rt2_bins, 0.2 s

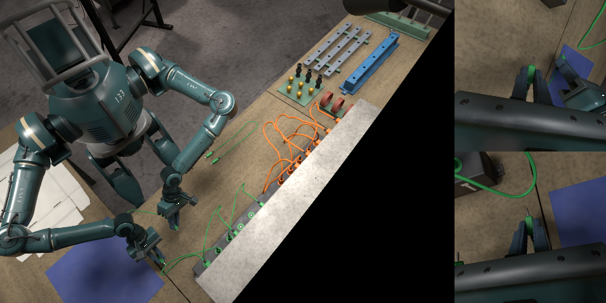R 509 -172 58, 49 3 -87, 6 -100 0, 11. L 459 -59 94, 34 -43 -83, 20 -83 52, 11. Base. Camera 878 -32 1134, -43 26 -86, 65 76 -9

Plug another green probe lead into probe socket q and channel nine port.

0 100 120 155 128 136 125 254 109 137 143 117 172 166 254 128 128 128
